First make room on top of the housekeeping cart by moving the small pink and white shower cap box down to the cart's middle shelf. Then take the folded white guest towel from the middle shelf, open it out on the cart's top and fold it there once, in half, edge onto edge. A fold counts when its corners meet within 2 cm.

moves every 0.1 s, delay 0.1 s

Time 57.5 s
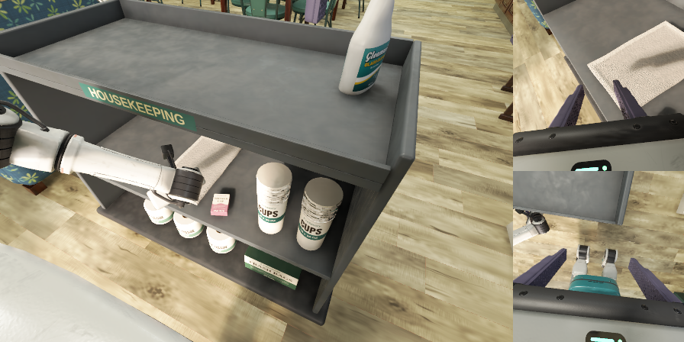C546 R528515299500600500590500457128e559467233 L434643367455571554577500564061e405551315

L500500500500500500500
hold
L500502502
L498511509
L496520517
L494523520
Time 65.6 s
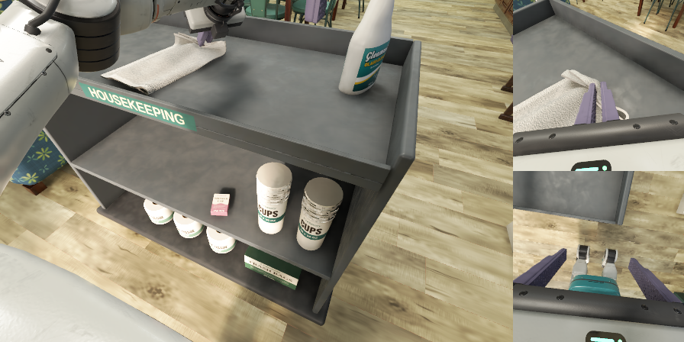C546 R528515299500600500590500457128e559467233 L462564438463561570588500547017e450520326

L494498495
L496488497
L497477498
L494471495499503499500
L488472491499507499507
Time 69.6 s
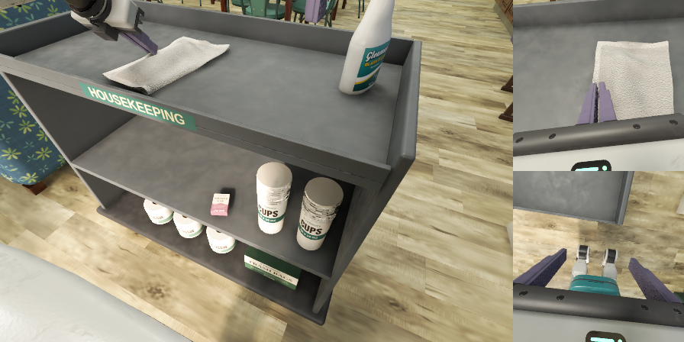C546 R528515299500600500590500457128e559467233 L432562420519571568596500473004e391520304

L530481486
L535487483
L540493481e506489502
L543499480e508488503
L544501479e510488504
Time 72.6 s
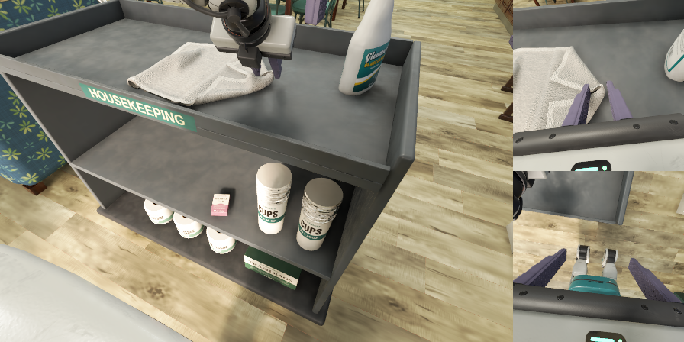C546 R528515299500600500590500457128e559467233 L506561384519571568596500472034e422502316

L470475503
L458480504500500500526
L453482505e463506483
L455483504
L464486503
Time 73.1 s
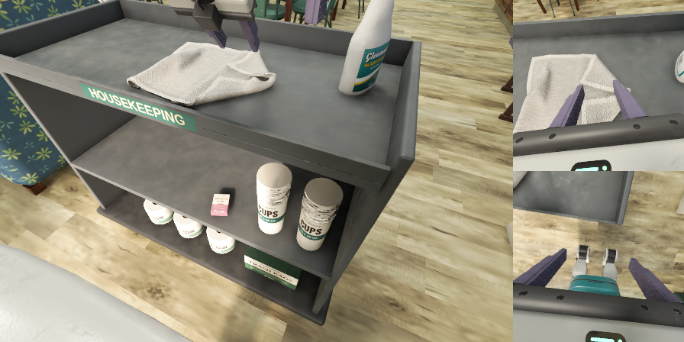C546 R528515299500600500590500457128e559467233 L489546385520570568596500472060e406502309

L474491503
L487495502
hold
hold
hold
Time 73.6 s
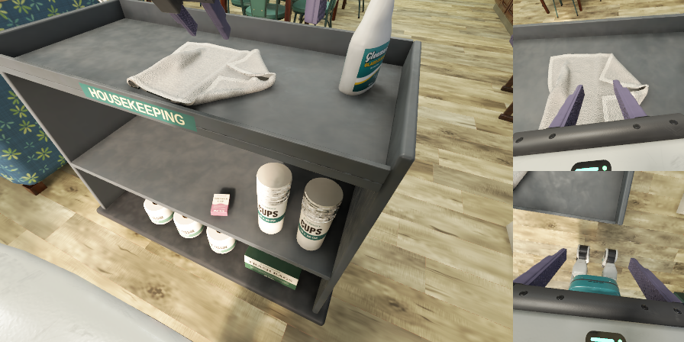C546 R528515299500600500590500457128e559467233 L477542387520570568596500472060e398506305

L504508508
L509516517500499500488
L513523524
L514525527500500500478
L514526527e521502514
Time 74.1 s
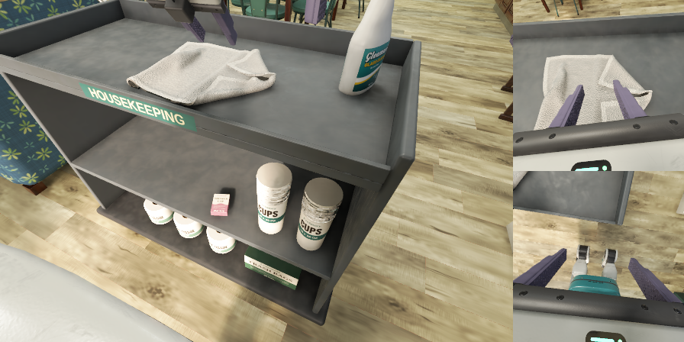C546 R528515299500600500590500457128e559467233 L480548393519571568596500473057e403506309

L514525526e521502513
L511521521
L507518514
L504515507
L502513502500500500487
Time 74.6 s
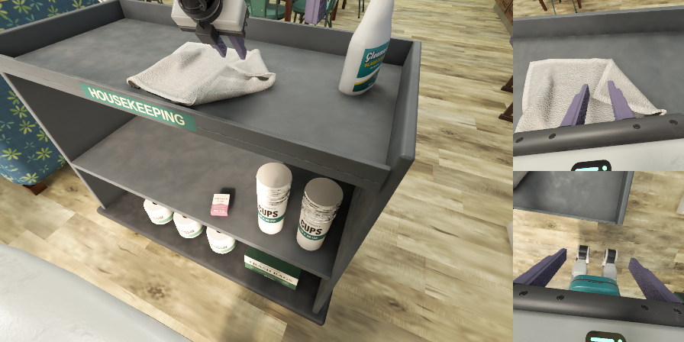C546 R528515299500600500590500457128e559467233 L486561405519571568596500473038e413508316

L503508500
L505503499500500500474
L507500498
L507500497500500500490
L506500498500500500494
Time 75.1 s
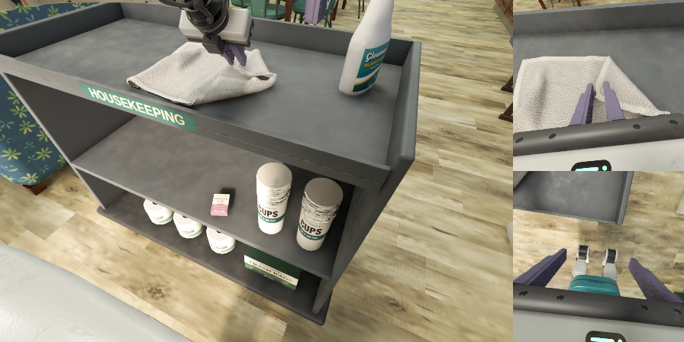C546 R528515299500600500590500457128e559467233 L489564405519571568596500473012e415509317

L505500498500500500494
L503500499500500500493
L501500500500501500490
L500500500500500500490
L500500500500500500495
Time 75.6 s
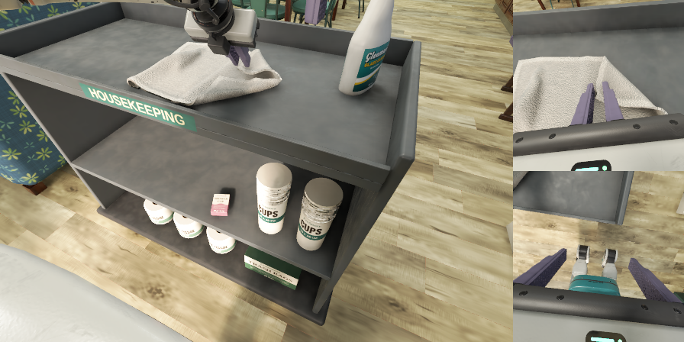C546 R528515299500600500590500457128e559467233 L491564405519571568596500473006e416509317

hold
hold
hold
hold
hold
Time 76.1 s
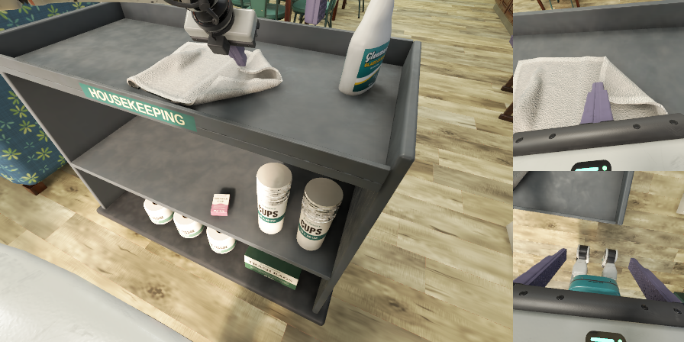C546 R528515299500600500590500457128e559467233 L491564405519571568596500473000e416509317

L501497499500500500521
L502494499500500500540
L504493498500500500540
L503493498500500500540
L502496499500500500539
hold
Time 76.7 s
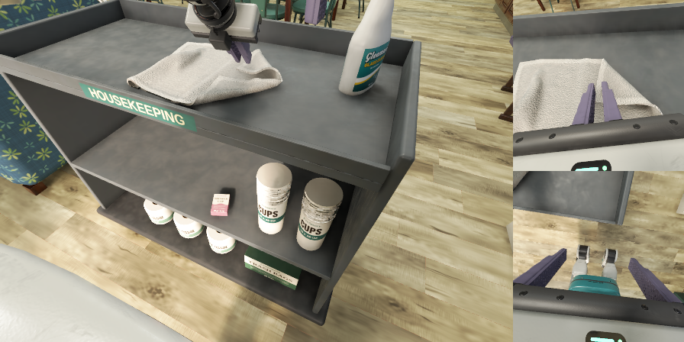C546 R528515299500600500590500457128e559467233 L492562404519571568596500473025e417508317

L500507500
L500513500500500500486
L503510500
L506504499500500500472
L507500498
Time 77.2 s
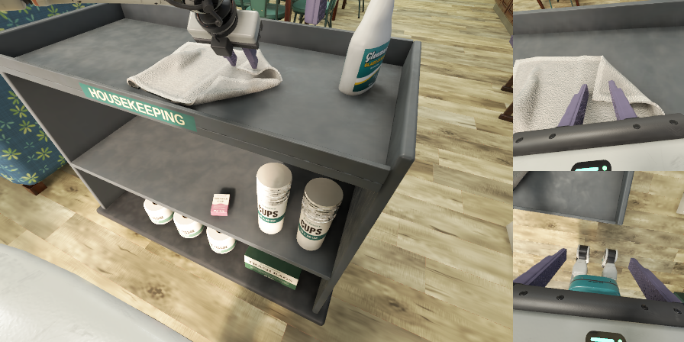C546 R528515299500600500590500457128e559467233 L493565404519571568596500473037e417509318

L506500498500500500492e505496500
L507500498500500500493
L507500498
hold
hold
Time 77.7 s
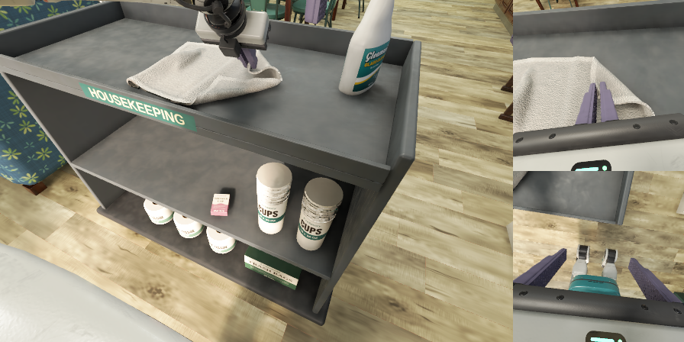C546 R528515299500600500590500457128e559467233 L497565403519571568596500473008e420508318

hold
L505491500
L510481501
L519475504
L525476507
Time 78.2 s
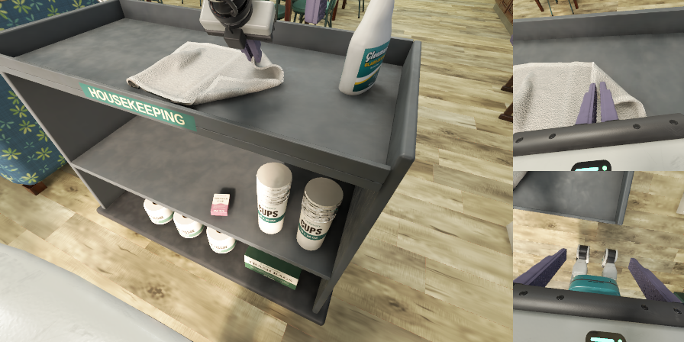C546 R528515299500600500590500457128e559467233 L500559403519571568596500473008e422506318

L533488508
L536501509
L531514508
L522520506501500499500
L513520504
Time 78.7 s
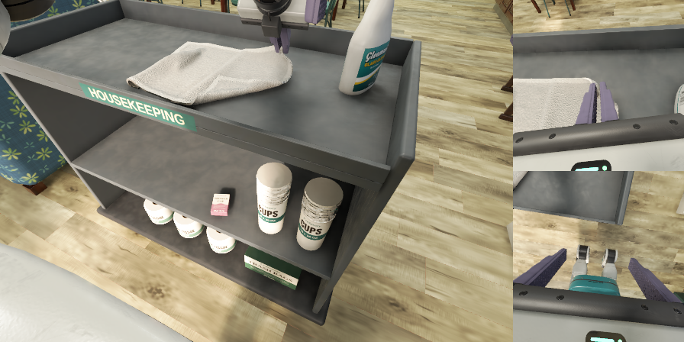C546 R528515299500600500590500457128e559467233 L517559407519571568596500473008e439506321

L507517502e508504502
L503510501
hold
hold
L505498501
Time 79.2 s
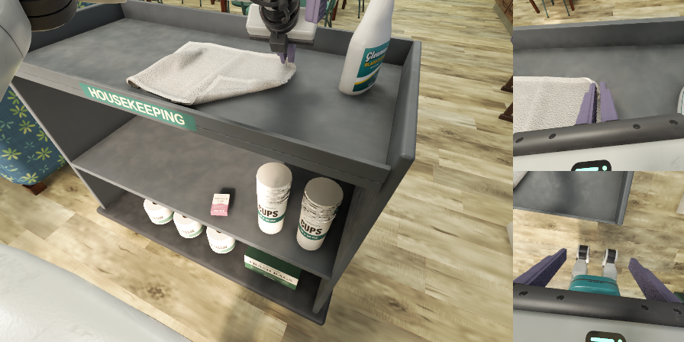C546 R528515299500600500590500457128e559467233 L520564408519571568596500473008e443508323

L510497503
L511497503
L510498503500500500509
L509499501
L508500498500500500526
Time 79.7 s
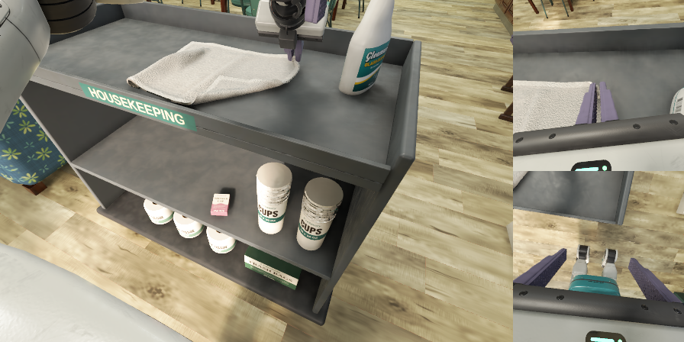C546 R528515299500600500590500457128e559467233 L524563410519571568596500473008e448509323

L508499498
L508497499
L506488499
L502478499
L492474498
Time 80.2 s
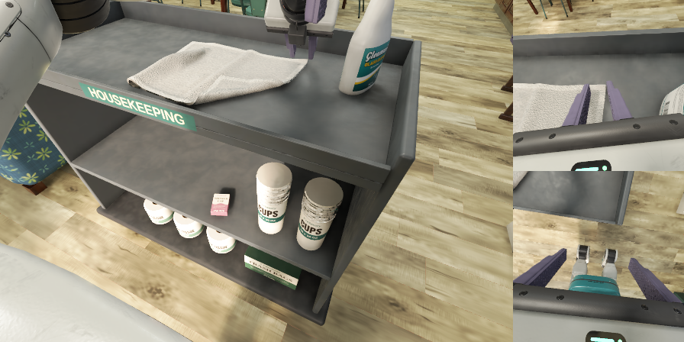C546 R528515299500600500590500457128e559467233 L528560409519571568596500473034e452509322

L481478496
L466485493
L455493489500500500508
L451497488
L451498488e451496490
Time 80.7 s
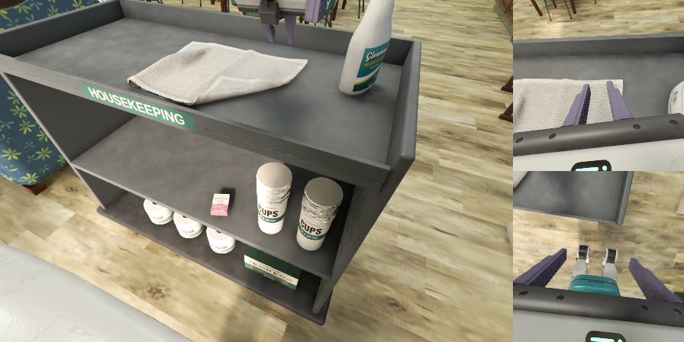C546 R528515299500600500590500457128e559467233 L512551405520570568596500473034e437503320

L450498489e452499487
L450498488499500501506e454504486
L450499488e455508484
L451498488e457510482
L450497488e458514480
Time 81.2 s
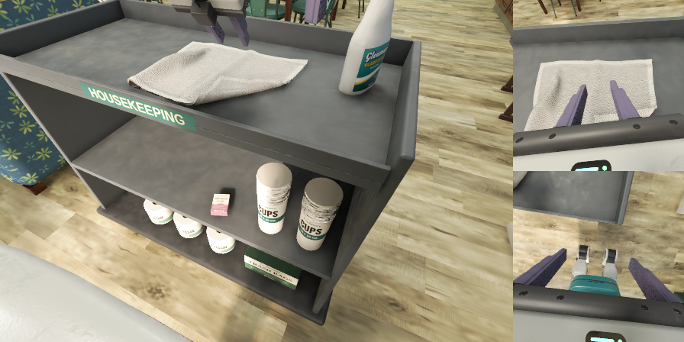C546 R528515299500600500590500457128e559467233 L487550399519570568596500472047e410504313

L450498489499500500506e460517479
L451498489
L451497488500499500507
L451497488
L451497489
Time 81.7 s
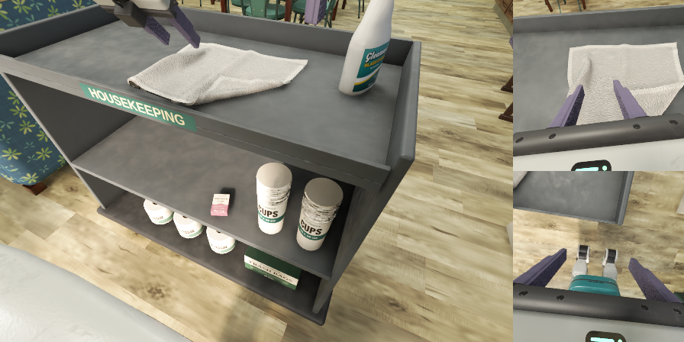C546 R528515299500600500590500457128e559467233 L457548391520570568596500473060e388515301

L453498489
L458498490499500501500
L470498493
L482499496
L491500498
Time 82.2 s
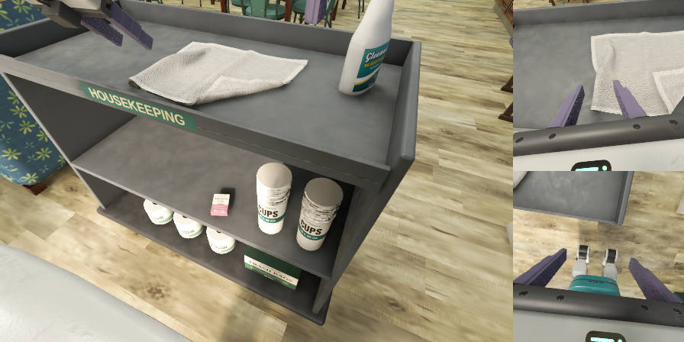C546 R528515299500600500590500457128e559467233 L436547386520571568596500472060e377530290

hold
hold
hold
L498511503500502500490
L496522506500504500479
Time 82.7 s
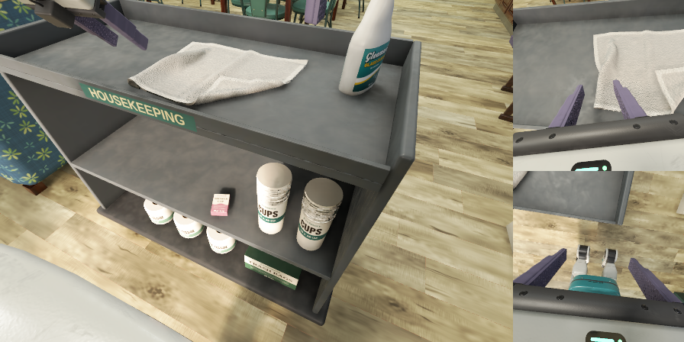C546 R528515299500600500590500457128e559467233 L434547386520571568596500472060e377531289

L495528507500504500500
L496526507500504500500
L498521504
L499517502
L500515500
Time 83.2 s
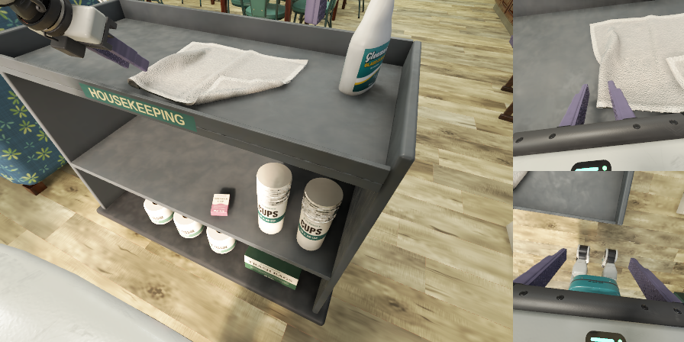C546 R528515299500600500590500457128e559467233 L432560389524571566594500466039e375535286

L501513499500500500487
L503507499
L505503499500500500487
L506501498
L506500497500500500493
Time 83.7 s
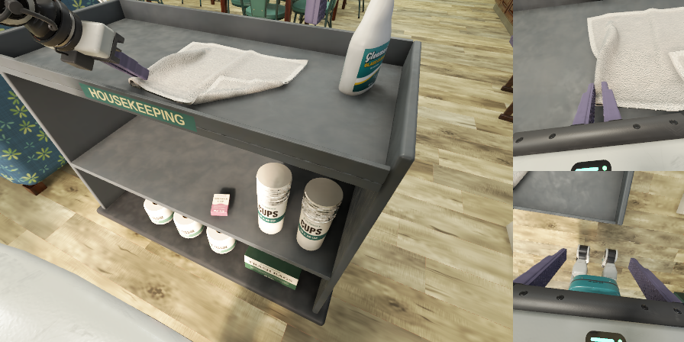C546 R528515299500600500590500457128e559467233 L434565389524571567594500466014e375536286

L506500497500500500493
L506500498
L504500499
hold
hold
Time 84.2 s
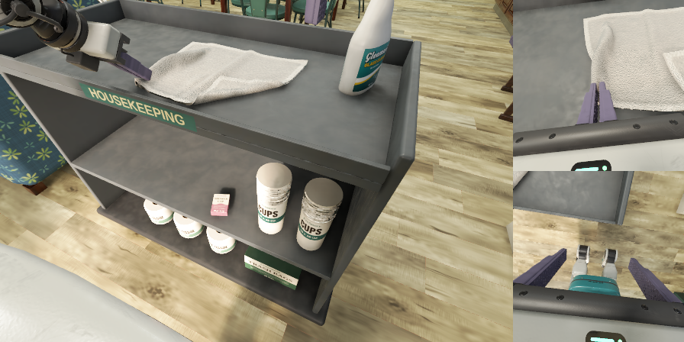C546 R528515299500600500590500457128e559467233 L437565388523571567594500467005e375536286

L503491500
L506481499
L508477499
L507480499
L504488500
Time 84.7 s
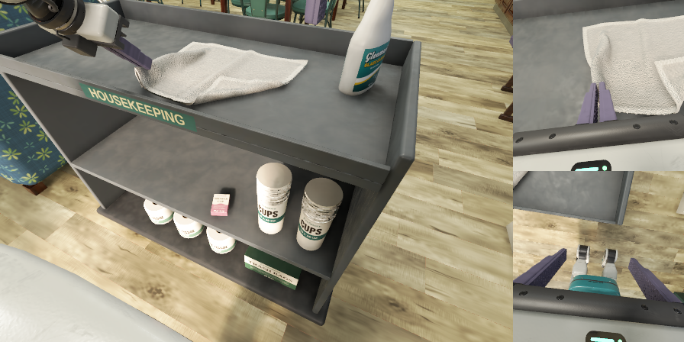C546 R528515299500600500590500457128e559467233 L439557387524571567594500466005e376533288

hold
hold
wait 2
L492498504
L484497507
L480496509
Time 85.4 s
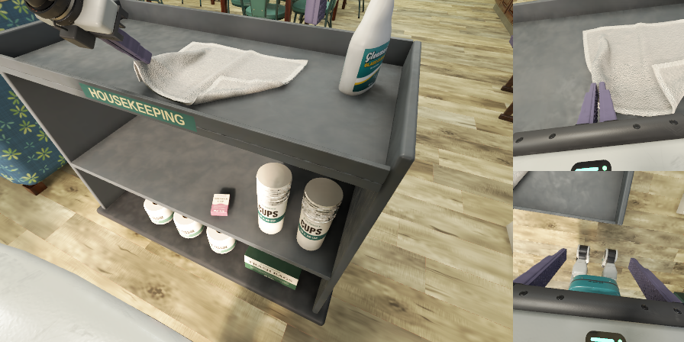C546 R528515299500600500590500457128e559467233 L438555388523571567594500467005e377532289

L480495510
L482496509
L486498507
L496504502
L506510497
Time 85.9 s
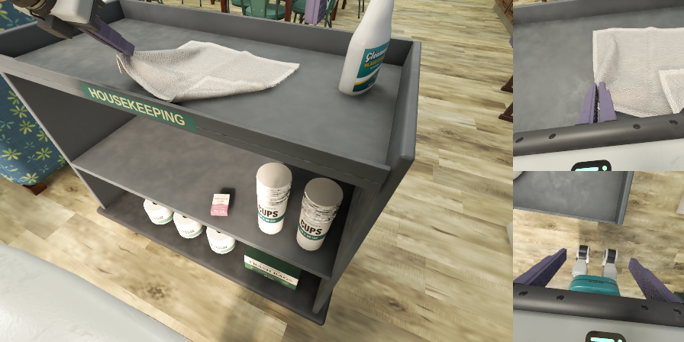C546 R528515299500600500590500457128e559467233 L429553393524571566594500466005e376533288

L512512494
L514511493
L514510493
L513510494
L511511495
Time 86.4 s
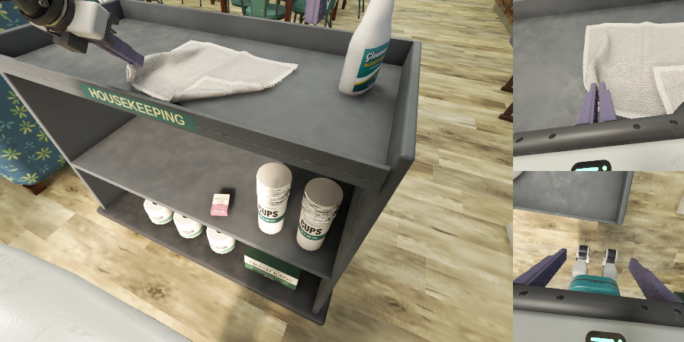C546 R528515299500600500590500457128e559467233 L434559390523571567594500467005e376534288

L508511496
L504507498
hold
hold
hold
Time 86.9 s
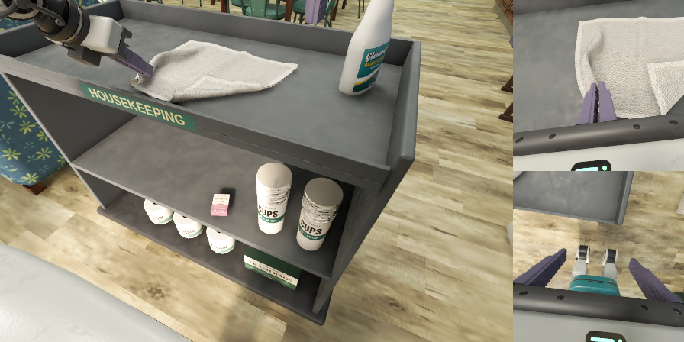C546 R528515299500600500590500457128e559467233 L438563388523571567594500467005e376534287

L493501504
L487501509
L484502510
L484502510
L485502509
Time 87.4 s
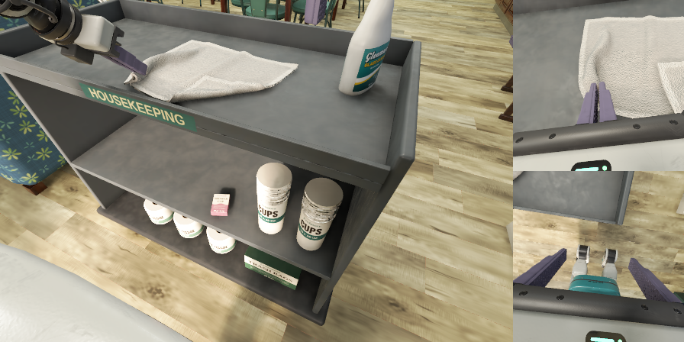C546 R528515299500600500590500457128e559467233 L433563391524571566594500466005e375535287

L487502508
L492501505
hold
hold
hold
L497500501500500500512
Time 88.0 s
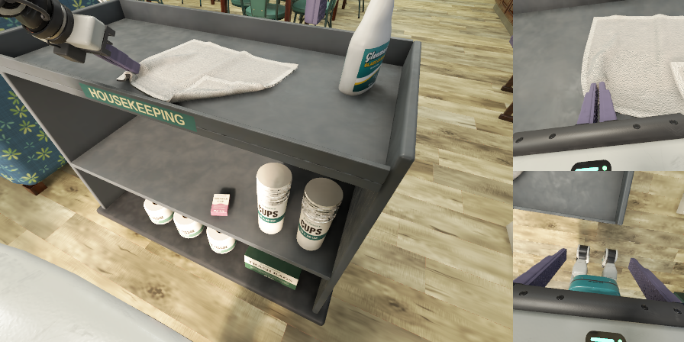C546 R528515299500600500590500457128e559467233 L428564395524571567594500466005e375535287

L493500503500500500529
L491500503
L492498503
L496489501
L500479500
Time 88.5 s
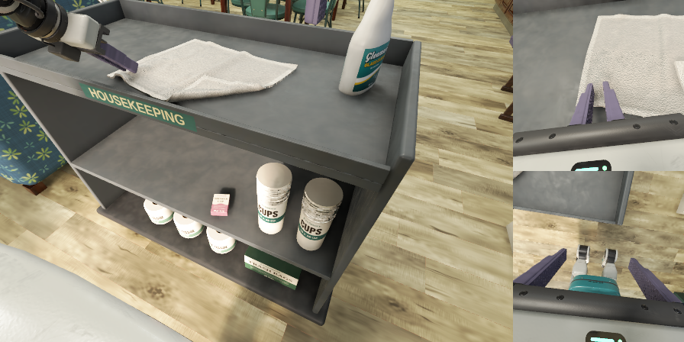C546 R528515299500600500590500457128e559467233 L425564396524571567594500466030e375535286

L508474497
L517475494500501500510
L530481489
L540487484500500500507
L545490482500500500500
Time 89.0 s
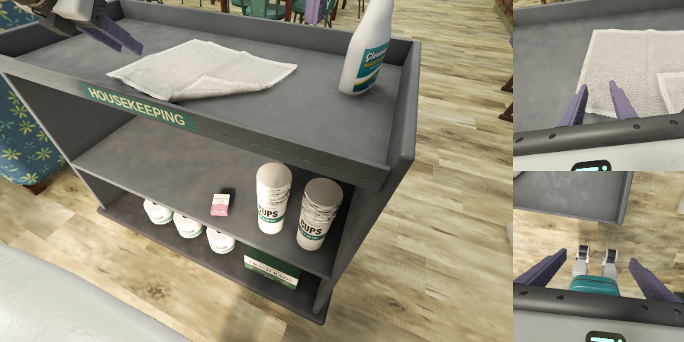C546 R528515299500600500590500457128e559467233 L432552393524571566594500466044e377531290

L546492482500501500509
L545492483e511482512
L542492483e512480512
L533492487
L522496491
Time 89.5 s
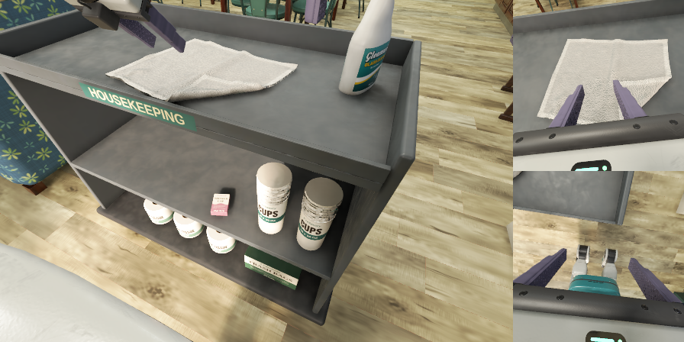C546 R528515299500600500590500457128e559467233 L456547383524570567594500465060e382523296

L511499496
hold
L500500500
hold
L501501500500501500493
L506509504
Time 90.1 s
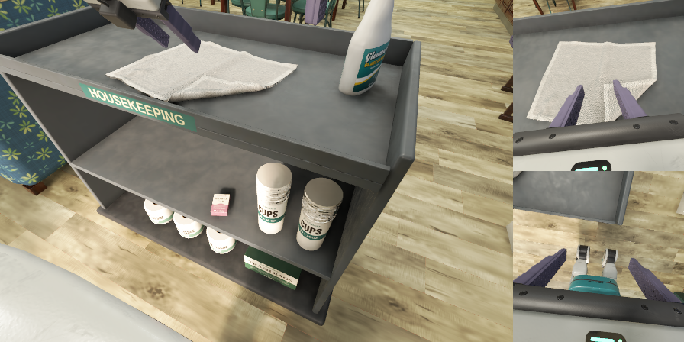C546 R528515299500600500590500457128e559467233 L462546381525571566594500465060e385520298

L510519509500500500479
L514527513
L516530514
L513526511
L509520507
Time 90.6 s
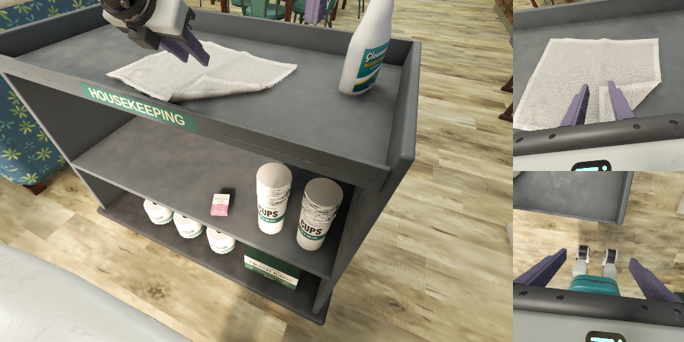C546 R528515299500600500590500457128e559467233 L468557386525571566594500465039e388520302

L504516504e502499502
L502514501500500500487
L503507499
L505503498500500500474
L506500497
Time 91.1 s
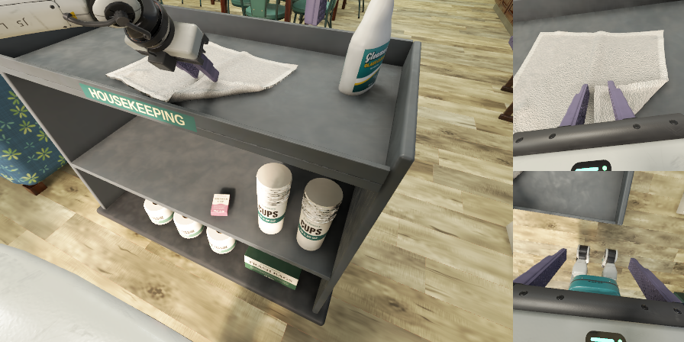C546 R528515299500600500590500457128e559467233 L471565388525571566594500465039e390521304

L507500497500500500462
L506500498
L505500498
L504500499
hold
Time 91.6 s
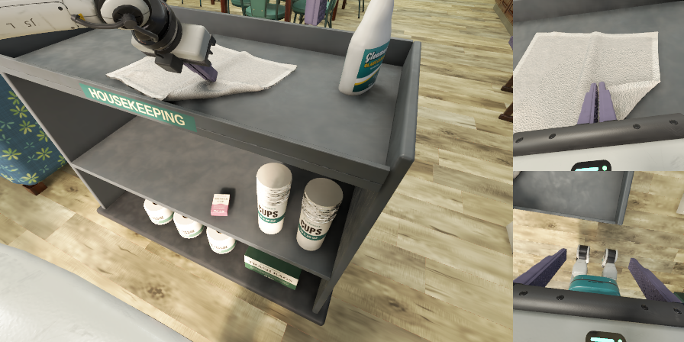C546 R528515299500600500590500457128e559467233 L474565387525571566594500465004e392520306

L500500500
hold
L500499499
L503491495
L507483489
L511478480
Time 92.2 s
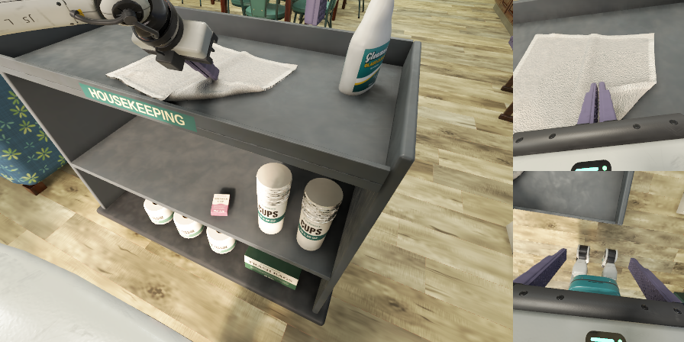C546 R528515299500600500590500457128e559467233 L476562385525571566594500465004e392519306

L515478472
L518484466
L520492462e507487501
L520502462e508487502
L519510464
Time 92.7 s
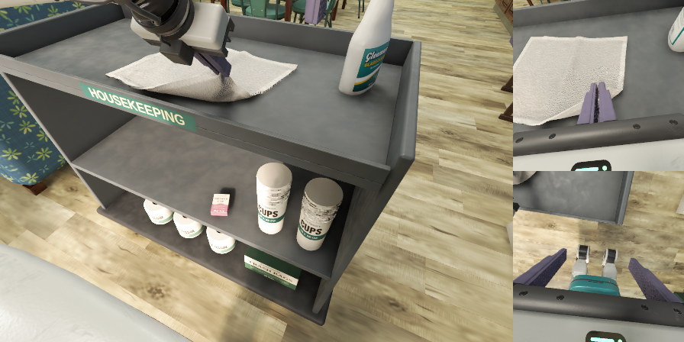C546 R528515299500600500590500457128e559466233 L485554368525570567594500465004e395513306

L515516470
L512519476
L509519484
L506516490
L502510495
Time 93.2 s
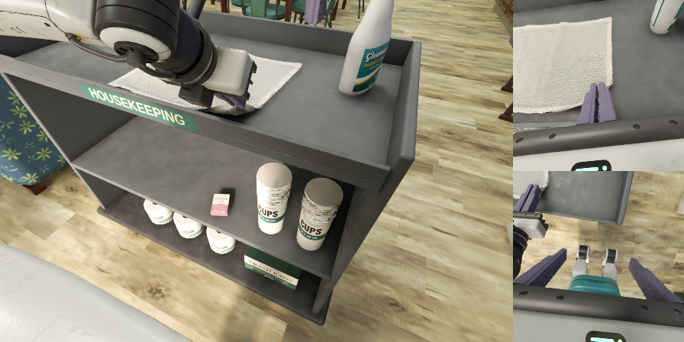C546 R528515299500600500590500457128e559467233 L492563354525571566594501465004e400511309

hold
hold
hold
L504500499500500500513
L507500497500500500530
L508500497
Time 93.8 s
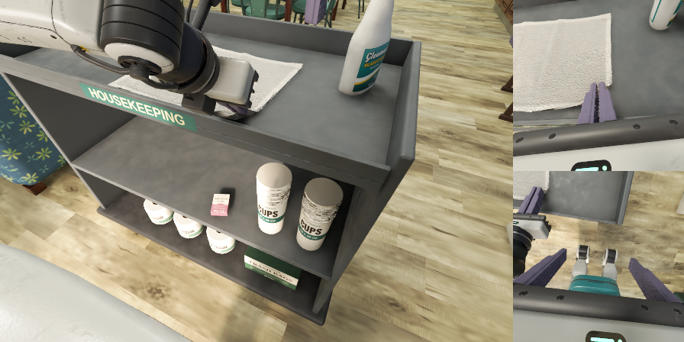C546 R528515299500600500590500457128e559467233 L493565353525571566594500465004e401511310

L507498497
L505488499
L503477502e500489496
L504472506e501486495
L507471511500501500516
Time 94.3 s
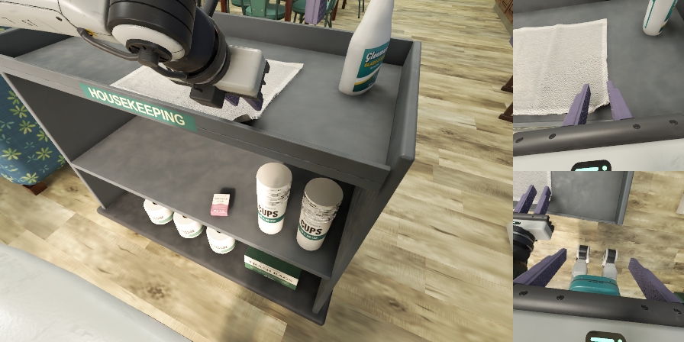C546 R528515299500600500590500457128e559467233 L496560352525571566594500465034e404508311

L512472520500503500500
L516474528500504500500
L515479527500503500500
L511485520500502500500
L506492510
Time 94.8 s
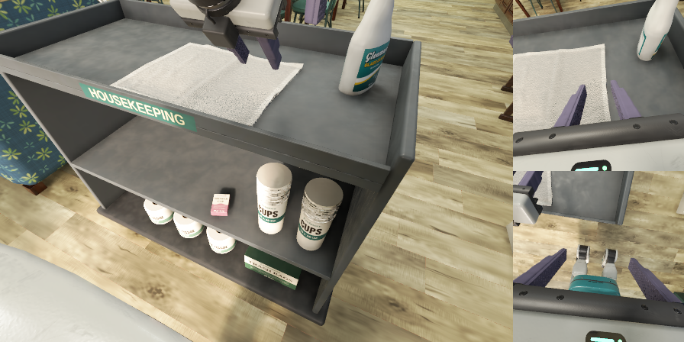C546 R528515299500600500590500457128e559467233 L502546362527571565592500461050e410503312

L502498503
hold
hold
hold
hold
L504512506500501500500
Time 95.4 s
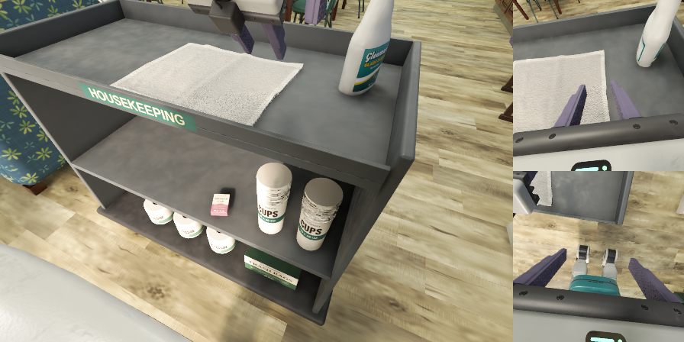C546 R528515299500600500590500457128e559467233 L504543366528571565592500460050e411503312

L509524513500501500486e506506506
L513533518500502499500e510507508
L514535518e512512511
L511532515500502500500e510513510
L508526511e508510507
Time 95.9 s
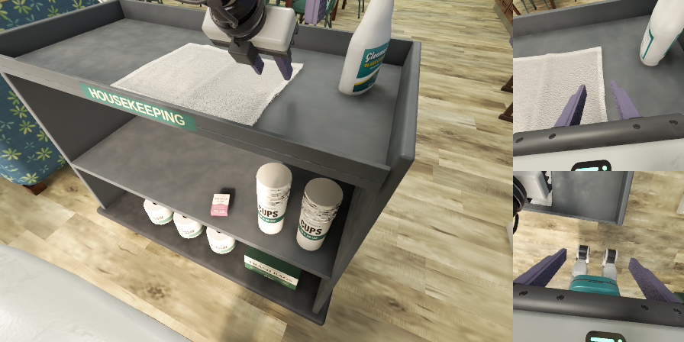C546 R528515299500600500590500457128e559467233 L510558374530571564591500457041e415506316

L504520506
L501516502500500500488
L498508502
L496503502500500500488
L494502503
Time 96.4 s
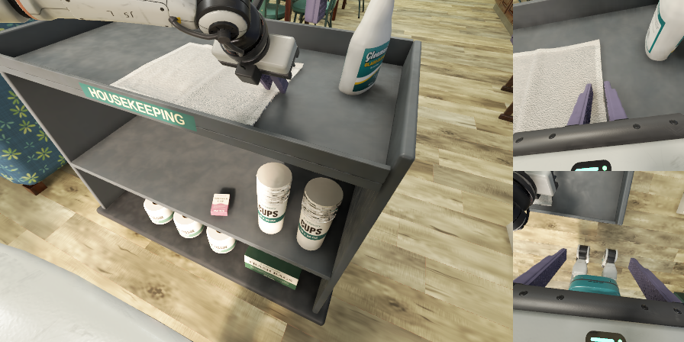C546 R528515299500600500590500457128e559467233 L511566377531571564590500457015e417510318

L494501503500500500494
L494501503500500500494
L495501502
L496501501
hold
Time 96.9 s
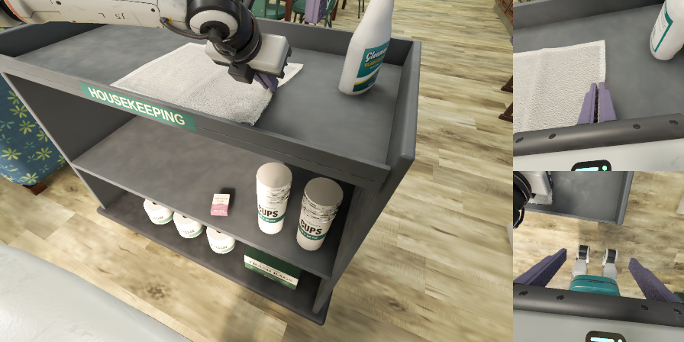C546 R528515299500600500590500457128e559467233 L508566378531571564590500456005e415511318

hold
hold
L497491502
L493481504
L487476507
L481477509
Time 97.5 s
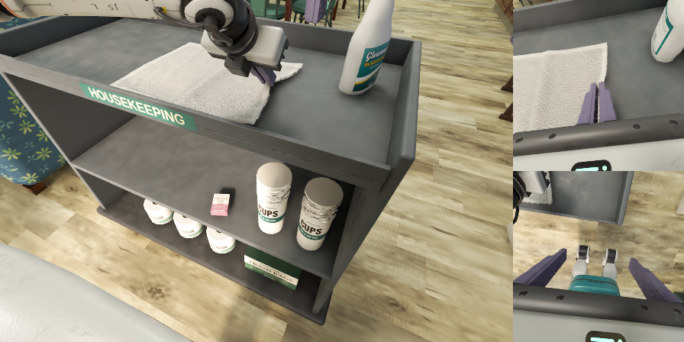C546 R528515299500600500590500457128e559467233 L506562379531571564590500457005e413511317

L474481513e481498490
L468486516
L463492518
L461497519
L460500520
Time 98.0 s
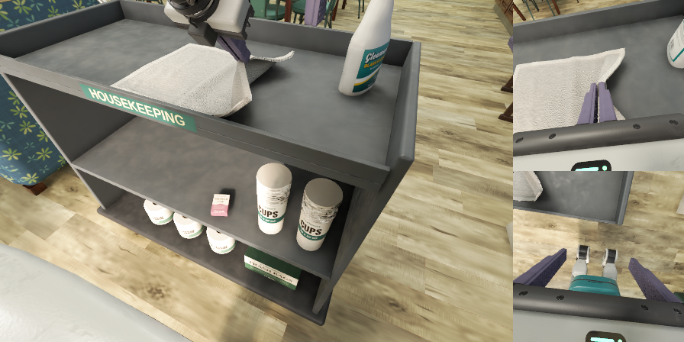C546 R528515299500600500590500457128e559467233 L491554386531571564590500456005e402512311

L460502520
L460504519
L460506519e485508489
L460507519
L460505519
